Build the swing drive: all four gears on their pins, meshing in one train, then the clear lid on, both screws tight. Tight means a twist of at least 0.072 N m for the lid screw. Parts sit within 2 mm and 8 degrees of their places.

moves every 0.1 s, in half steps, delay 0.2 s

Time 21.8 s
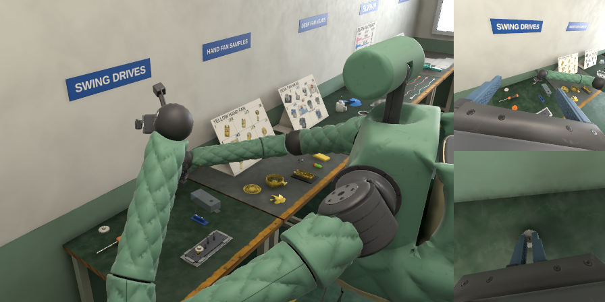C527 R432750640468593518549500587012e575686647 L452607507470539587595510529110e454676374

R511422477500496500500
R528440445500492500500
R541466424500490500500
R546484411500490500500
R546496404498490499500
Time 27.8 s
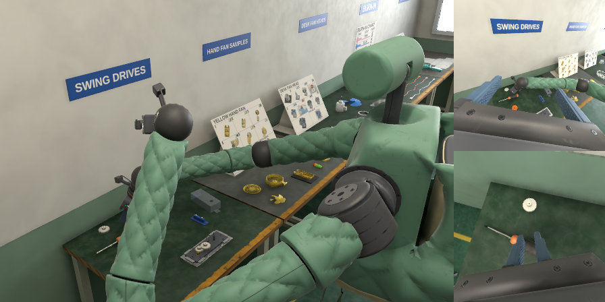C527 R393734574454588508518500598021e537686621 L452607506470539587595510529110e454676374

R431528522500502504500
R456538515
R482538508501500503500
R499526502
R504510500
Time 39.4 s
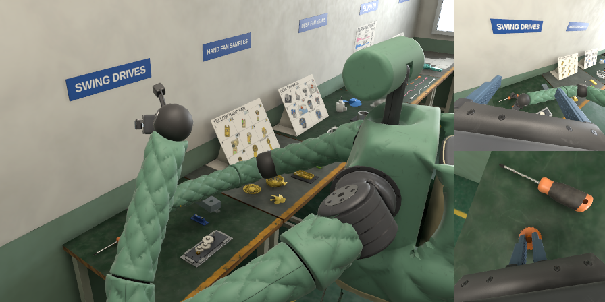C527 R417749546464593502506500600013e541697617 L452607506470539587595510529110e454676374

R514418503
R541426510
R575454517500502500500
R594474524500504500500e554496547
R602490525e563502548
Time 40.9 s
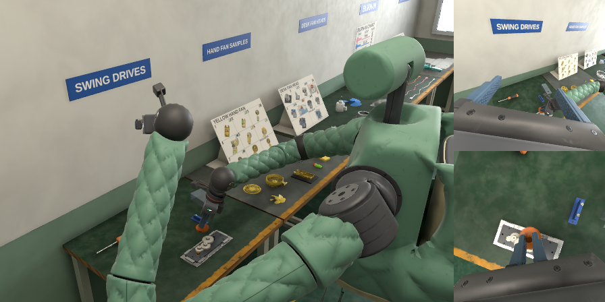C527 R475731559463593505513500599013e583691647 L452607507470539587595510529110e454676374

R513512501
R504502500
hold
R502498501500502500500
hold
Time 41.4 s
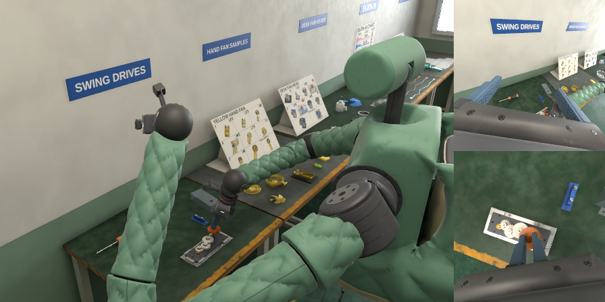C527 R484734561463593505513500599013e591691649 L452607507470539587595510529110e454676374

R503496499500500500500
R503498499
R502506501500506500500
R502514501500510500500e493508495
R502516501
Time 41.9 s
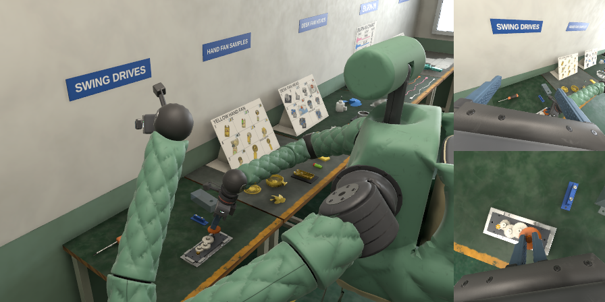C527 R484734562464593505514500599013e591691649 L452607507470539587595510529110e454676374

R502516501500502500500
R502516501
R503516499
R503508499
hold
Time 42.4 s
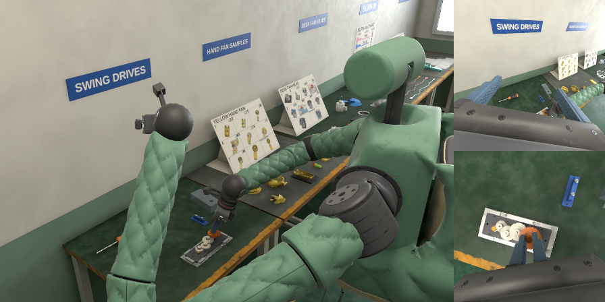C527 R484739562464593507518500598013e591693648 L452607507470539587595510529110e454676374

R502498501
hold
hold
hold
R500498500
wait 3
R503500499500500500540
R503500499500500500540
R503500499500500500540
R502498501499500502540
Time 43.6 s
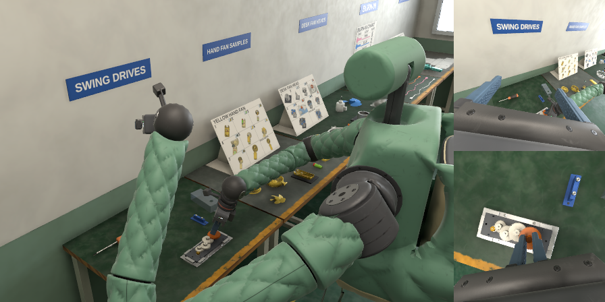C527 R483740562464593507518500598013e591694648 L452607507470539587595510529110e454676374

R502496501499500502526
hold
hold
hold
R501490503
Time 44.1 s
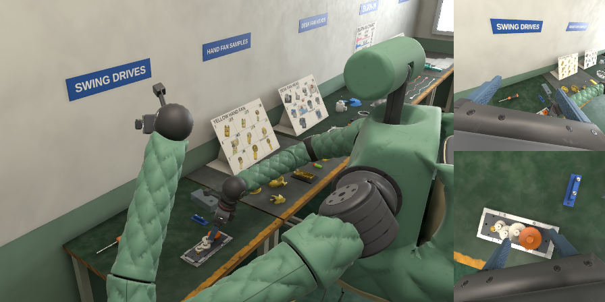C527 R483741562464593506518500598078e592694648 L452607507470539587595510529110e454676374

R501474509500502500500
R496466531501510498500
R490472565499518497500
R486480589499522497500
R486490602499526497500e524472520
R482496607499528497500e521474517
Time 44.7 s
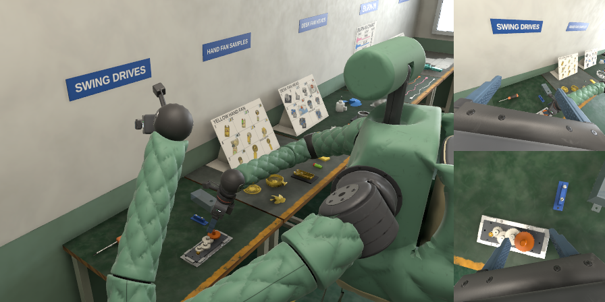C527 R482735569465593509525500597078e593690650 L452607506470539587595510529110e454676374

R482498607499530497500e520480514
R484498606498530499500e517484511
R482498605500528500500
R482496605501528498500
R483496603501528498500
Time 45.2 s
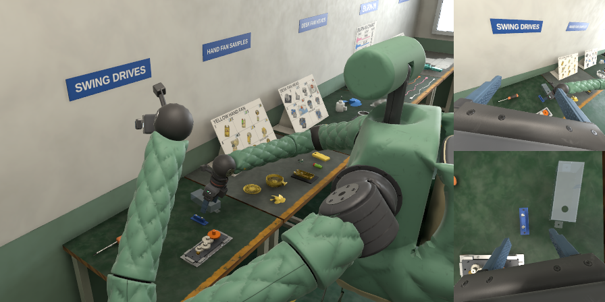C527 R477734598471594516550501587078e601683655 L452607507470539587595510529110e454676374

R485504597502526501500
R486516589502524501500
R490526563502518501500
R496528533502510501500
R500522511
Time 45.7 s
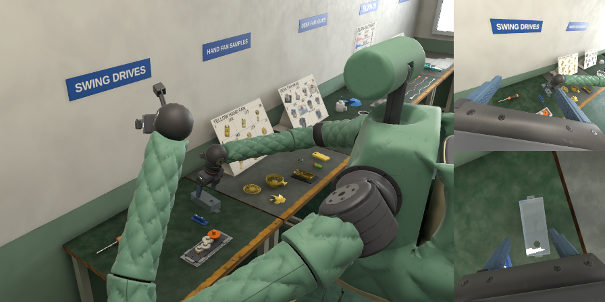C527 R472736626477595522570500571078e604681657 L452607507470539587595510529110e454676374

R502508501
R501498498
hold
hold
hold
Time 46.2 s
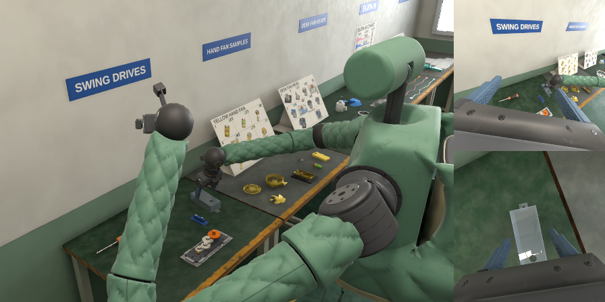C527 R471741630478594524573500568078e604682656 L452607507470539587595510529110e454676374

hold
R501496496
hold
R501496498
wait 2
R501508496500500500496
R502520494500502500500
R502526494
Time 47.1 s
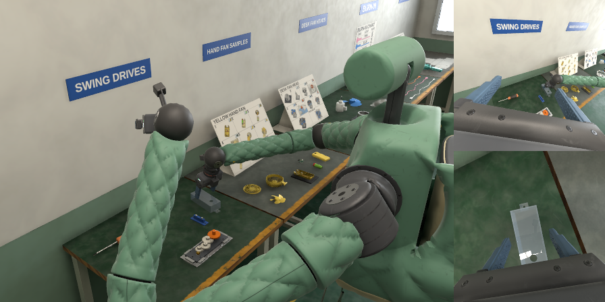C527 R471741630478594524573500568078e604683656 L452607507470539587595510529110e454676374

R502528494
R501524496e490508494
R501520498
hold
hold
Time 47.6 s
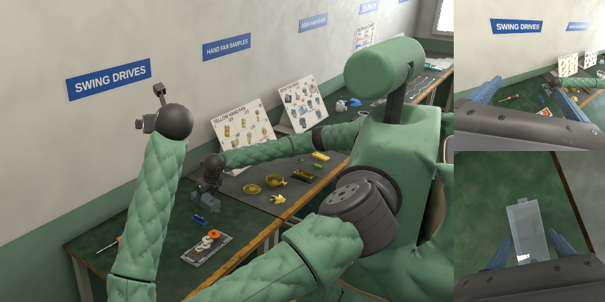C527 R471749629478595524574500567074e603685655 L452607507470539587595510529110e454676374

hold
hold
R503498499500500500479
hold
hold
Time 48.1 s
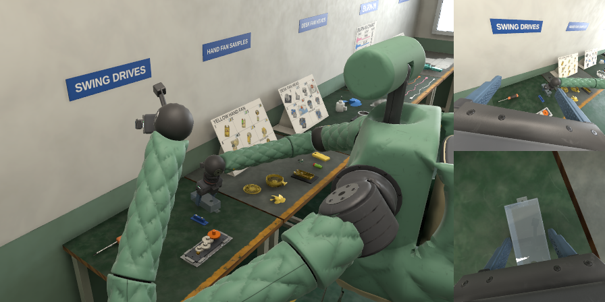C527 R471750629478594524574500567074e603685655 L452607507470539587595510529110e454676374

R501496498
R501494498
R501478498500500500492
R503456499
R503426499
R502408494500496500500
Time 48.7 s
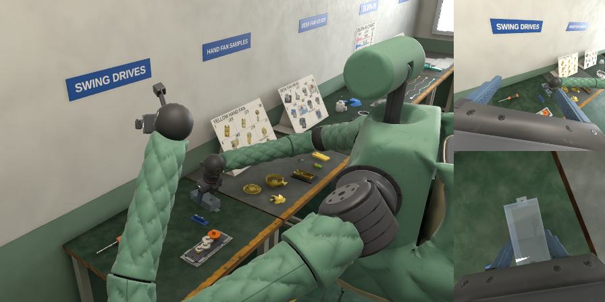C527 R471747629478595524574500567058e603685655 L452607507470539587595510529110e454676374

R502414468499480497500
R503434437498460493500
R505462410497444490500
R508486393495432490500
R507498389495428490500
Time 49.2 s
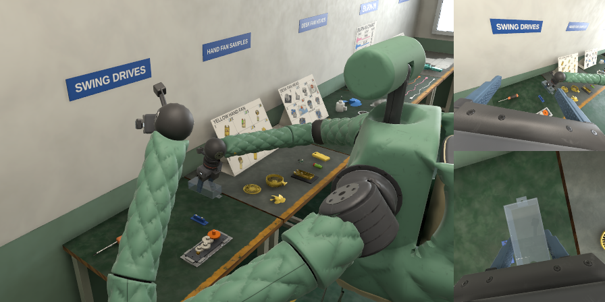C527 R472728619476595519558498582058e602678658 L452607507470539587595510529110e454676374

R509498385494426493500e461502491
R509498385495426496500
R511496386494426500500
R511498384495428502500
R514498383494426504500
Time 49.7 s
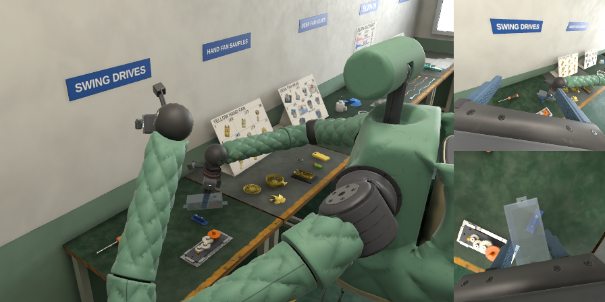C527 R473727589477597499492499600058e594678656 L452607507470539587595510529110e454676374

R513498389494428509500
R513500391494430510500
R512516408494442509500
R508530436495458507500
R506538464496476505500
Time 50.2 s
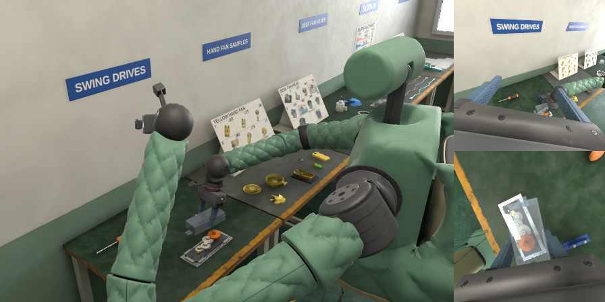C527 R476728558479595479432501573058e585682652 L452607507470539587595510529110e454676374

R504534489
R504520500e497504497
R501502503500500500500e494496500
R501496503
hold
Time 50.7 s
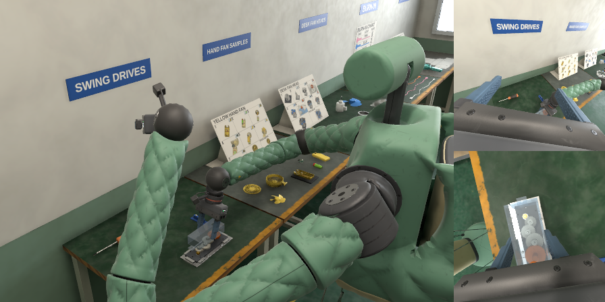C527 R477736552480594474421500562058e583686650 L452607507470539587595510529110e454676374

hold
hold
R504498501
hold
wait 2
R501508503
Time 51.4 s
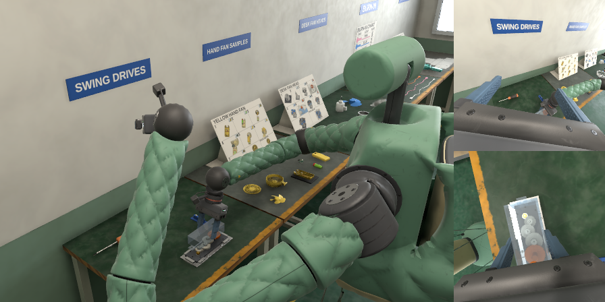C527 R477736552480594474421500562058e583685650 L452607507470539587595510529110e454676374

R501518503
R504520501
R504520501
R502518501
R503516499
